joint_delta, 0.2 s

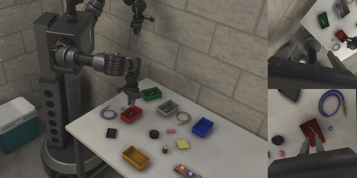R joints 106 28 -121 116 -63 3 125, 468 -214 107, 1 0 -100, -76 65 0, 20. L joints 152 10 -130 113 -42 47 -169, 434 111 385, 0 0 -100, 0 -100 0, 110. Torso joints 730. Base. Camera 649 -1524 1191, -10 80 -59, 98 17 6

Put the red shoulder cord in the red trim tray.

R543511511475479560468500 L500499500498500501500500 B500500500
